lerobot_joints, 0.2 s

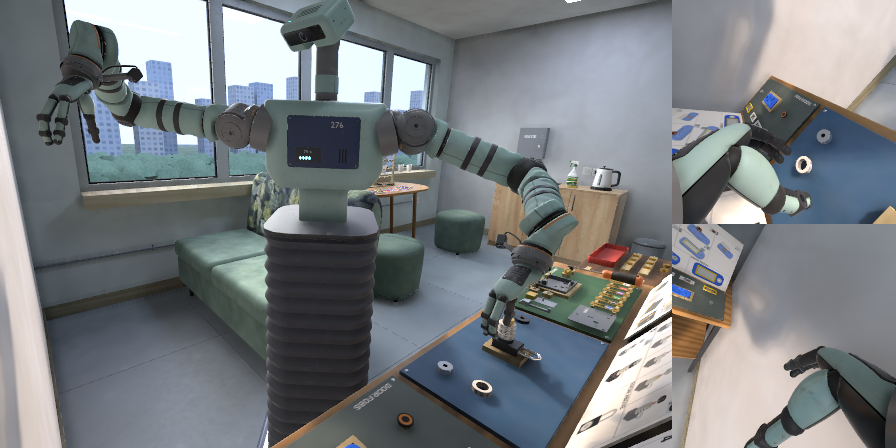R joints -22 93 47 118 117 -91 53, 359 -431 399, 0 0 -100, 100 0 0, 81, tips 13 -10 103, 18 89 104, 3 90 105. L joints 20 71 -31 98 106 -57 -20, 429 346 101, -2 1 -100, -65 76 2, 46, tips 13 -10 105, 20 -68 105, 5 -68 106. Torso joints 364. Base. Camera 989 58 421, -97 -2 -25, -3 100 4
{"right_j1.pos": -21.7, "right_j2.pos": 93.3, "right_j3.pos": 47.3, "right_j4.pos": 118.4, "right_j5.pos": 117.0, "right_j6.pos": -90.9, "right_j7.pos": 53.3, "right_grip.pos": 100, "right_thumb_x.pos": 12.6, "right_thumb_y.pos": -10.3, "right_thumb_z.pos": 103.3, "right_index_x.pos": 17.8, "right_index_y.pos": 89.0, "right_index_z.pos": 104.3, "right_middle_x.pos": 3.4, "right_middle_y.pos": 89.6, "right_middle_z.pos": 105.3, "left_j1.pos": 19.8, "left_j2.pos": 70.6, "left_j3.pos": -31.4, "left_j4.pos": 97.9, "left_j5.pos": 106.0, "left_j6.pos": -57.0, "left_j7.pos": -19.5, "left_grip.pos": 57, "left_thumb_x.pos": 12.7, "left_thumb_y.pos": -9.9, "left_thumb_z.pos": 104.6, "left_index_x.pos": 20.2, "left_index_y.pos": -68.4, "left_index_z.pos": 105.5, "left_middle_x.pos": 4.8, "left_middle_y.pos": -68.4, "left_middle_z.pos": 105.7, "t1.pos": 364.4, "forward.pos": 0.0, "left.pos": 0.0, "turn_left.pos": 0.0}

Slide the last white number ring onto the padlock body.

{"right_j1.pos": -21.8, "right_j2.pos": 93.2, "right_j3.pos": 47.3, "right_j4.pos": 118.4, "right_j5.pos": 117.0, "right_j6.pos": -90.9, "right_j7.pos": 53.3, "right_grip.pos": 100, "right_thumb_x.pos": 12.6, "right_thumb_y.pos": -10.3, "right_thumb_z.pos": 103.3, "right_index_x.pos": 17.8, "right_index_y.pos": 89.0, "right_index_z.pos": 104.3, "right_middle_x.pos": 3.4, "right_middle_y.pos": 89.6, "right_middle_z.pos": 105.3, "left_j1.pos": 21.5, "left_j2.pos": 63.3, "left_j3.pos": -35.2, "left_j4.pos": 97.3, "left_j5.pos": 80.6, "left_j6.pos": -51.0, "left_j7.pos": 7.7, "left_grip.pos": 57, "left_thumb_x.pos": 12.7, "left_thumb_y.pos": -9.7, "left_thumb_z.pos": 104.6, "left_index_x.pos": 20.2, "left_index_y.pos": -68.6, "left_index_z.pos": 105.5, "left_middle_x.pos": 4.8, "left_middle_y.pos": -68.6, "left_middle_z.pos": 105.7, "t1.pos": 364.7, "forward.pos": 0.0, "left.pos": 0.0, "turn_left.pos": 0.0}
